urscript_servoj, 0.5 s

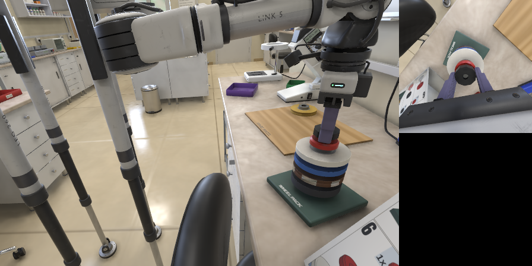R joints 103 93 -84 86 93 -96 35, 524 -497 929, 0 0 -100, 79 62 0, 43. Torso joints 612. Base. Camera 176 -765 1140, 26 84 -47, 94 -34 -8
servoj([1.8026, 1.6216, -1.4711, 1.4985, 1.6170, -1.6705, 0.6069])
rq_move(155)
set_torso([0.612])
set_base([0.000, 0.000, 0.0000])

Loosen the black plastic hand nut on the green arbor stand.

servoj([1.8062, 1.6010, -1.4563, 1.5103, 1.5926, -1.6797, -0.4951])
rq_move(178)
set_torso([0.616])
